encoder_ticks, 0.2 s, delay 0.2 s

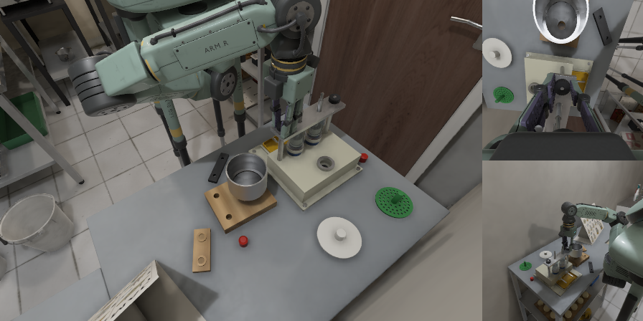R joints 67 116 -53 121 132 -104 147, 531 30 192, 0 0 -100, -98 -19 0, 26. Torso joints 594. Base. Camera 868 -249 609, -56 27 -78, 50 86 -6
2806,3364,1440,3420,3548,864,3723,26,594,0,0,2048

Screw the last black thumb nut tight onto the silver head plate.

2747,3292,1468,3420,3512,796,3159,33,595,0,0,2048
